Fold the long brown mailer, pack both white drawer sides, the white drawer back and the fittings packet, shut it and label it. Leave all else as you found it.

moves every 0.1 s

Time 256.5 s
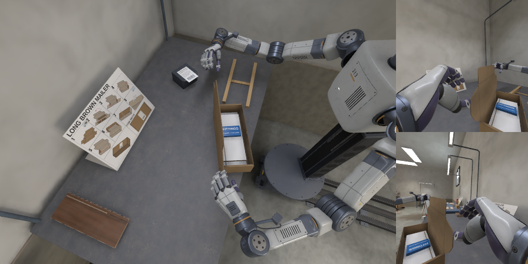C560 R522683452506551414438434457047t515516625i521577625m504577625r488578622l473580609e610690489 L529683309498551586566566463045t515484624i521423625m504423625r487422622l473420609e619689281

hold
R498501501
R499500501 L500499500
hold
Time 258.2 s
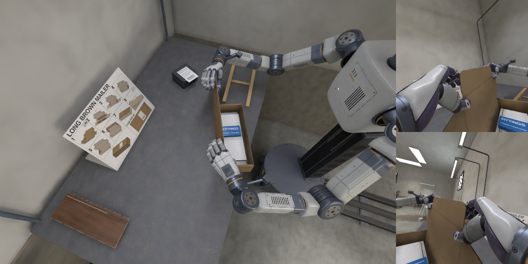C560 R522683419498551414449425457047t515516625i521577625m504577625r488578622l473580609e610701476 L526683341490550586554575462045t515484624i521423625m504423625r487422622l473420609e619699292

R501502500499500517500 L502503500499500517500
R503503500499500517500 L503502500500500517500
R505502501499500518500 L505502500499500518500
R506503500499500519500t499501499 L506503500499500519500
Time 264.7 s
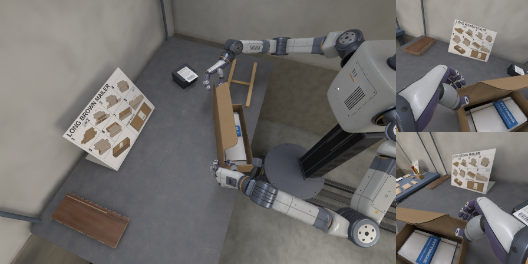C560 R523697429506564424400503495028t515526624i521569625m504568625r488569622l472571610e617688500 L527697331498564576600498504028t515475624i521432625m504432625r487431622l473429609e629684269

hold
hold
Rt500505500i500497500m500496500r500495500l500495500 Lt500495500i500505500m500505500r500505500l500505500
hold
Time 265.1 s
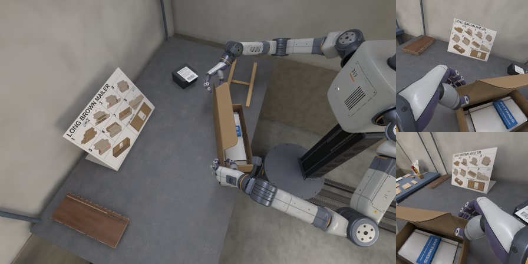C560 R523697428505564423400503495024t515528624i521567625m504566625r488567622l472568610e618689499 L527697331498564576600498504024t515473624i521434625m504434625r487433622l473431609e629684270

Rt500505500i500496500m500495500r500495500l500495500 Li500505500m500505500r500505500l500505500
Rt500504500i500496500m500495500r500495500l500494500 Lt500496500i500505500m500505500r500505500l500505500
Rt500504500m500495500r500495500l500494500 Lt500497500i500505500m500505500r500505500l500505500
Rt500504500i500496500m500495500r500495500l500494500 Lt500497500i500505500m500505500r500505500l500505500
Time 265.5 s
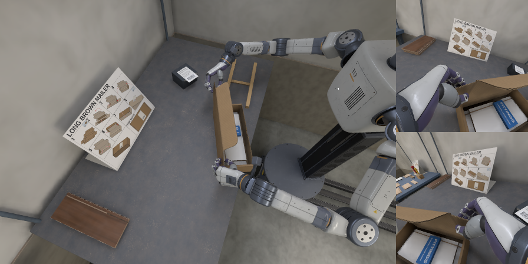C560 R523697428505564423400503495013t515533624i521563625m504560625r488560622l472561610e618689499 L527697331498564576600498504013t515468624i521440625m504440625r487440622l473438609e629684270

Rt500504500i500496500m500495500r500495500l500494500 Lt500496500i500505500m500505500r500505500l500505500
Rt500504500i500496500m500495500r500495500l500494500 Lt500496500i500505500m500505500r500505500l500505500
Rt500504500i500496500m500495500r500495500l500494499 Lt500496500i500505500m500505500r500505500l500505500
Rt500505500i500496500m500495500r500494500 Lt500496500i500506500m500505500r500505500l500505500
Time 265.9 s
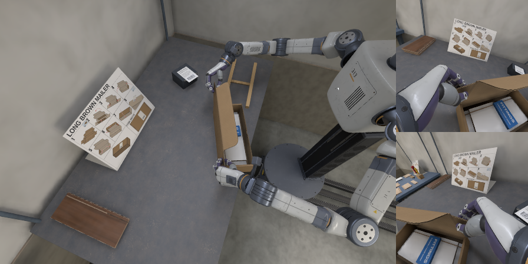C560 R523697428505564423400503495004t515537625i521558625m504554625r488554622l472554609e618689499 L527697331498564576600498504003t515464624i521446626m504446626r487446622l473444609e629684270

Rt500505500i500496500m500496500 Lt500496500m500504500r500504500l500504500
Rt500500499i500496500m500499500r500499500 Li500502499m500500499
Rt500500499i500496500r500500499 Lt501489496i499507497m500503498r500506500l500505500
Ri500495500 Lt502477490i499513494m500506496r501504498
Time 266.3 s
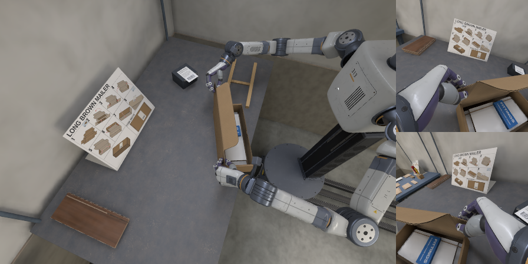C560 R523697428505564423400503495002t515537625i521553625m504553626r487553622l472553609e618689499 L527697331498564576600498504000t515462624i521448626m504448625r487449623l472449610e629684270

Rt501510498i500498499m500497499r500498499l500497500 Lt504469484i498517492m500509496r501506497
Rt502522492i499493496m500494497 Lr501506497
Rt504532486i499487493m501491496r501496498 Lt503469485i497517492r501504498l501502499
Rt504533484i499485493m501490495r501495498l501499500 Lr501504498
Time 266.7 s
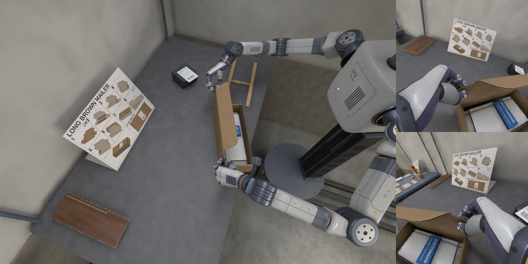C560 R523697428505564424400503495000t515540624i522553625m504552626r488552621l472551609e618689499 L527697331498564576600498504000t516461624i521449625m503449625r487450622l473451609e629684270

R500500500500501500500l502499500 L501500500500498499500r501505498
R502500500500508500500t503531485i497485493r501496498e506497507 L502501500500492499500t504470485r501504498l500501500
R505500500501515499500 L505501500500485499500
R507500499501518500500l500499499 L507501500500481500500
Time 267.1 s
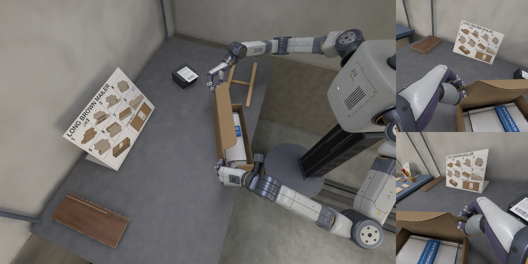C560 R523697428495565424400503509000t515541624i520553625m504552626r488552621l473551609e620688501 L528697332488564576598497518000t515461624i519449625m503449625r488450622l472451609e632684268

R507500499500519500500 L507501501499481500500
R506501499500519499500 L506501501499481499500
R505501498500519499500 L505501502500480499500
R505501498501520499500 L505501502500480499500
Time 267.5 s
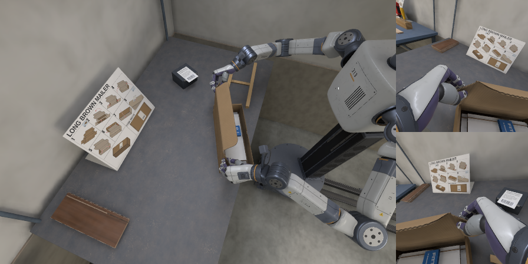C560 R525697428475565428406502535000t515541624i520553625m504553626r488552621l472551609e624692502 L530697332468565569590498544000t515461624i519449625m503449625r488449622l472451610e636686267

R506500497501520500500 L504501503500481500500
R506500497500520500500 L504501503500480500500l499501499
R505501496500519499500 L504501503500480499500
R504500496500519499500 L503501503500480499500
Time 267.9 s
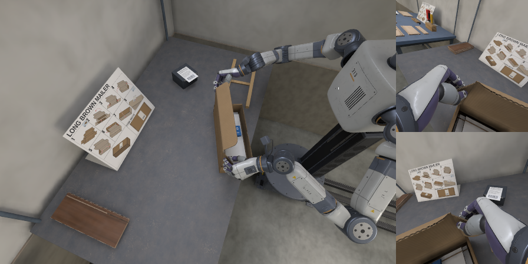C560 R527697427456565439420502560000t515541624i520553625m504553626r488552621l472551609e624698496 L531697333450565557574498567000t515461624i519449625m503449625r488449622l471450609e635693272

R504500496500519499500e491512479 L503501504500480499500e487514519
R505500495500519499500e490511477 L503501504500480499500
R504500494501519500500e488510475 L503501504499480499500
R504500494501520500500e488509472 L502501504499480499500
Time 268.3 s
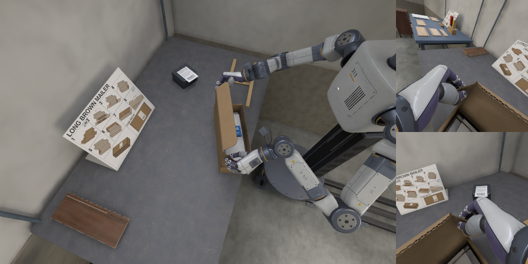C560 R528697426440566454439501580000t515541624i520553625m504553626r488552621l472551609e620703486 L532697334436566540553499585000t515462624i519450625m503449625r488449622l471450609e630699280

R503500494500519499500 L502501505500481500500
R502500493500519499500 L502501505500481500500
R502500493500519499500 L502501505500480499500
R502500493501519500500t503530485m501489494r500497499l500499500 L501501505500480499500
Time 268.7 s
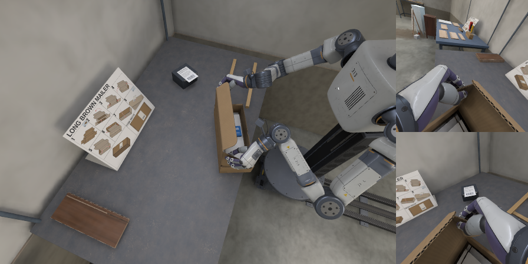C560 R529697425430566472463501593000t515541624i520553625m504553626r488552621l472551609e615706474 L533697336428566522528499596000t515462624i519450625m503449625r488449622l471450609e623703292

R502500493501519500500 L500501505500480500500
R501500492500519499500e485498469 L500501505500480500500
R501500492500520499500 L499501505500480500500
R500500492500519500500e492502460 L498500506500481500500e489510546
